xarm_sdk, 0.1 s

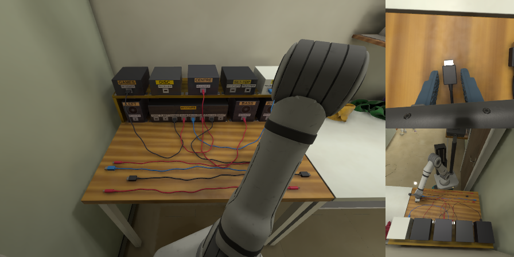R 292 -443 802, -8 -37 -93, -98 21 0, 33. Base. Head -21 41. Camera 2 119 1359, 70 -27 -66, -36 -93 0
arm.set_servo_cartesian([292.3, -442.6, 802.4, -179.9, -22.1, -102.4])
arm.set_gripper_position(254)
base.move(0.0, 0.0, 0.0)
head.move(-21.2, 41.0)

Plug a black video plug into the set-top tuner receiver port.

arm.set_servo_cartesian([292.2, -442.4, 796.8, -179.8, -22.2, -102.4])
base.move(0.1, 0.0, 0.0)
